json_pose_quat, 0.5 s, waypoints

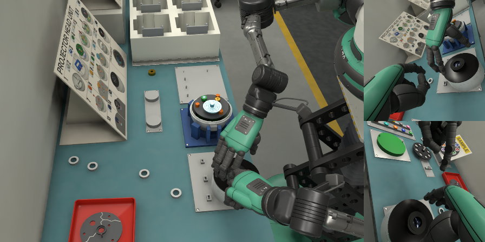R 384 229 899, 0 0 -100, 59 80 0, 96, tips 15 -11 123, 21 101 126, 4 102 125, -13 105 122, -28 100 104. L 392 375 950, 14 -17 -97, -60 77 -22, 0, tips 33 -78 95, 29 -110 122, 5 -40 64, -10 -37 59, -22 -38 55. Base. Camera 502 860 1672, 3 -71 -71, -100 -4 0
{"right": {"position": [0.384, 0.229, 0.899], "rotation": [0.002, 0.313, 0.950, 0.002], "gripper": 0.096, "thumb": [0.015, -0.011, 0.123], "index": [0.021, 0.101, 0.126], "middle": [0.004, 0.102, 0.125], "ring": [-0.013, 0.105, 0.122], "little": [-0.028, 0.100, 0.104]}, "left": {"position": [0.392, 0.375, 0.950], "rotation": [0.040, -0.323, 0.940, -0.105], "gripper": 0.000, "thumb": [0.033, -0.078, 0.095], "index": [0.029, -0.110, 0.122], "middle": [0.005, -0.040, 0.064], "ring": [-0.010, -0.037, 0.059], "little": [-0.022, -0.038, 0.055]}, "base": [0.000, 0.000, 0.000]}

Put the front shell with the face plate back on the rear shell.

{"right": {"position": [0.385, 0.229, 0.872], "gripper": 0.052, "thumb": [0.015, 0.015, 0.124], "index": [0.021, 0.078, 0.125], "middle": [0.004, 0.078, 0.125], "ring": [-0.012, 0.081, 0.122], "little": [-0.027, 0.079, 0.109]}, "left": {"index": [0.028, -0.109, 0.122], "middle": [0.005, -0.040, 0.065], "ring": [-0.010, -0.038, 0.059]}}
